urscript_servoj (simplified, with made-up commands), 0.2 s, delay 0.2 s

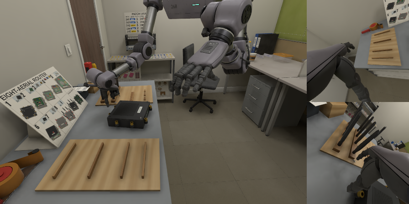R joints 21 -3 56 -16 -114 151, 397 -301 915, -5 7 -100, -89 -46 1, 58, tips 15 -3 124, 25 97 126, 5 43 74, -11 40 66, -27 37 60. L joints 9 11 127 19 -98 -4, 470 279 1171, 0 0 -100, -96 26 0, 96, tips 15 37 107, 29 -132 104, 5 -133 105, -19 -133 101, -45 -125 82. Torso joints 678. Base. Camera 893 470 1366, -67 -58 -47, -64 77 -3
right: servoj([0.3709, -0.0555, 0.9859, -0.2724, -1.9847, 2.6414])
right: rq_move(101)
right: set_thumb([0.015, -0.003, 0.124])
right: set_index([0.025, 0.097, 0.126])
right: set_middle([0.005, 0.043, 0.074])
right: set_ring([-0.011, 0.040, 0.066])
right: set_little([-0.027, 0.037, 0.060])
left: servoj([0.1549, 0.2004, 2.2127, 0.3376, -1.7076, -0.0713])
left: rq_move(0)
left: set_thumb([0.015, 0.037, 0.107])
left: set_index([0.029, -0.132, 0.104])
left: set_middle([0.005, -0.133, 0.105])
left: set_ring([-0.019, -0.133, 0.101])
left: set_little([-0.045, -0.125, 0.082])
set_torso([0.678])
set_base([0.000, 0.000, 0.0000])

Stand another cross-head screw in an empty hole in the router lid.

right: servoj([0.3457, -0.0558, 1.0191, -0.2668, -1.9885, 2.6778])
right: rq_move(126)
right: set_thumb([0.015, 0.005, 0.123])
right: set_index([0.025, 0.091, 0.125])
right: set_middle([0.005, 0.043, 0.075])
right: set_ring([-0.011, 0.040, 0.067])
right: set_little([-0.027, 0.038, 0.060])
left: set_thumb([0.015, 0.038, 0.107])
left: set_index([0.030, -0.132, 0.104])
left: set_middle([0.005, -0.134, 0.105])
set_base([0.000, 0.000, 0.0002])
